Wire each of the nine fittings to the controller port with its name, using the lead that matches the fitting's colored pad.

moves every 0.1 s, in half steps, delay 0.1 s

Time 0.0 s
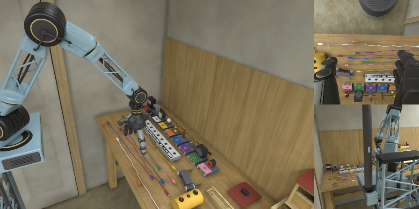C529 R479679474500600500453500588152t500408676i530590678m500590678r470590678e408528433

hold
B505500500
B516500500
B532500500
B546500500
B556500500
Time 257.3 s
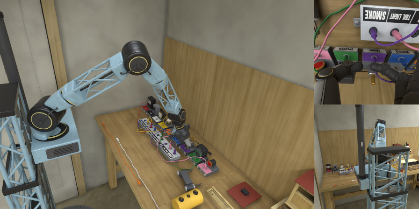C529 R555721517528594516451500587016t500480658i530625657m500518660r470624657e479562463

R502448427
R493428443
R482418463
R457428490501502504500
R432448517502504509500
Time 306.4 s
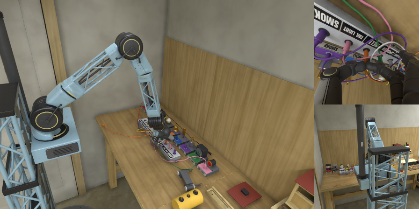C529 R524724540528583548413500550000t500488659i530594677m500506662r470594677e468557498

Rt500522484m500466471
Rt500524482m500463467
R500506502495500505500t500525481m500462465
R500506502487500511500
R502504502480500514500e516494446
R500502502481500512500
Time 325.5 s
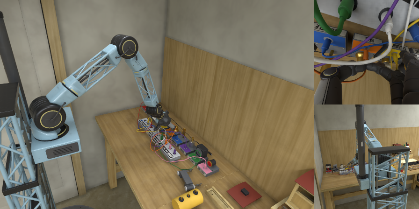C529 R533724577545577545430500571000t500488659i530593677m500506662r470594676e459565525

R496514499t500518487m500472478
R495512495t500520486i500501500m500469475
Rt500522484m500466471r500501500
Rt500524481i500501500m500463467
Rt500525480m500462465
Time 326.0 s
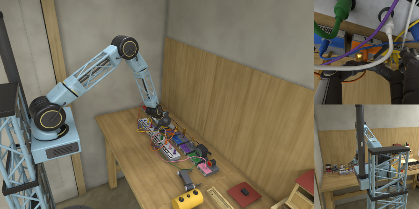C529 R533725577545577545430499571000t500489659i530594676m500506662r470595676e459566525

hold
hold
hold
hold
hold
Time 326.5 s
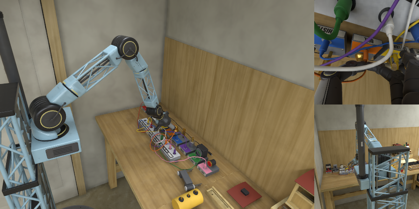C529 R533725577545577545430499571000t500489659i530594676m500506661r470596676e459566525

hold
hold
hold
hold
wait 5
R498506500490506508500
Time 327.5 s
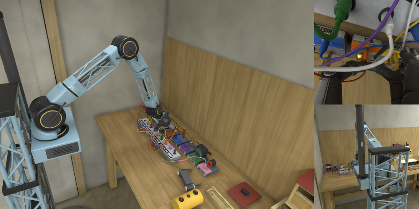C529 R533725577545577545430499571000t500489659i530594676m500506661r470596676e459566525

R500506502484512517500
R499504504479516520500
R502504502479516520500
R502504502481516522500
R504504501481516520500
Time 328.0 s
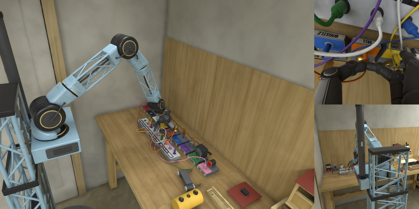C529 R532725578536588529439499579000t500489659i530594676m500506661r470596676e460564522

R504504499487512513500
R500504502492506506500
hold
hold
hold
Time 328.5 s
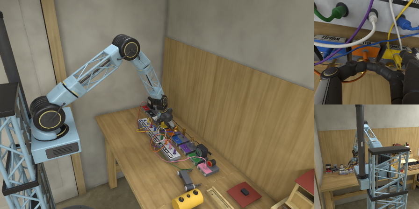C529 R533725578532592523442499582000t500489659i530594676m500506661r470597675e461565521

hold
hold
R501512496
R501520494
R499528494
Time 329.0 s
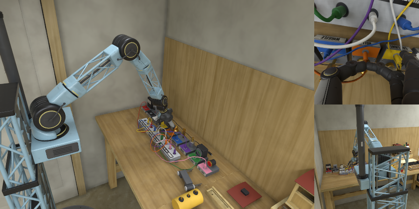C529 R533725578532592523442499582000t500489659i530594676m500506661r470597675e462565521

R499534496
R499532496m500462466
Rt500524481
R500514498
R500504498
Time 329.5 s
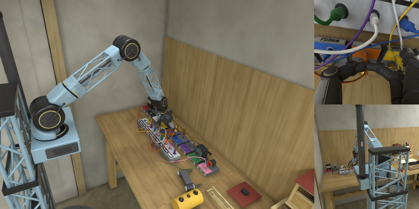C529 R533727577532592524443499582000t500489658i530594676m500506661r470598675e462566521

R500498498
R498494498
hold
R500496500
Rt500525480m500462465
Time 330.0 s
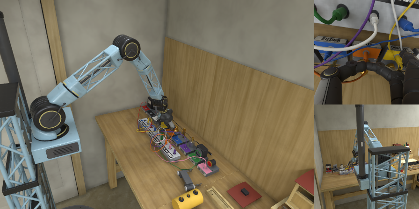C529 R533726577532592523443499582000t500489659i530594676m500506662r470598675e462565521

hold
hold
R500498498493500505500
R500500498488500508500
R500506498490500506500
R498514500495500503500
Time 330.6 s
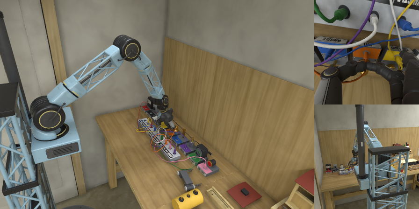C529 R533726577528594519443501582000t500489659i530594676m500506662r470598675e463566520

R498522500
R498528498
R498526498
R498524498
R500512498t500525481m500462466
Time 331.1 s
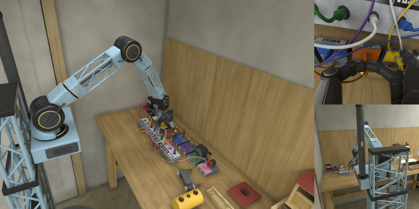C529 R533727577528594520443500582000t500489658i530594676m500506661r470598675e464567520

R500500498
R500494498
R498492498
R500494500t500525480m500462465
hold
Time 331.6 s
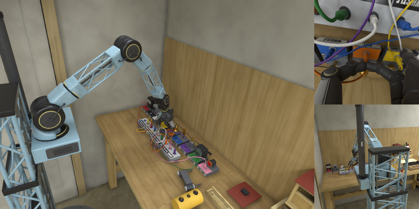C529 R533726577527594518443500582000t500489659i530594676m500506662r470597675e463566519

hold
R500498498
R500500498t500514487i500508496m500475477r500505497
Rt500494497i500517491m500504493r500517490
Rt500476499i500527482m500526498r500524485
R498496502t500473500i500523484m500530499r500520486
